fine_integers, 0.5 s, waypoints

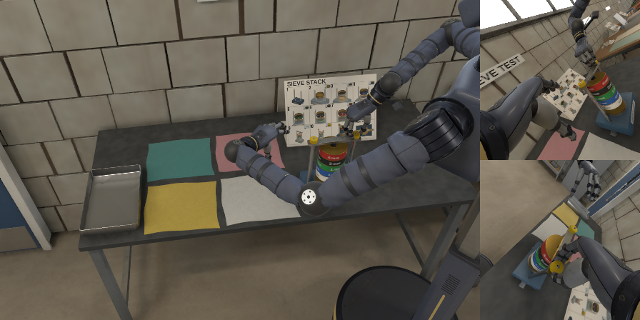R 404 -70 288, -1 1 -100, 57 82 0, 21, tips 14 26 124, 24 62 125, 6 61 125, -10 43 55, -22 42 51. L 553 205 328, 2 -57 -82, -3 82 -58, 96, tips 15 12 123, 21 -106 124, 4 -106 125, -13 -107 122, -28 -104 102. Base. Camera -143 1088 1324, 51 -51 -69, -73 -69 -3
40407,-7034,28767,-9293,-29902,-38,2065,1400,2571,12422,2400,6153,12549,634,6117,12546,-997,4339,5550,-2203,4191,5105,55327,20523,32754,-511,29855,-9443,9600,1505,1199,12309,2109,-10570,12422,398,-10625,12528,-1253,-10687,12156,-2812,-10441,10220,0,0,0

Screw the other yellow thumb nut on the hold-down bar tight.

40368,-7000,28743,-16912,-26433,-64,573,1765,4637,11842,2210,4984,12172,589,5164,12146,-1007,4365,5525,-2165,4195,5120,55275,20573,32769,-591,29841,-9382,9600,1503,1196,12309,2111,-10564,12424,397,-10617,12531,-1256,-10692,12153,-2813,-10436,10223,-9,0,-8
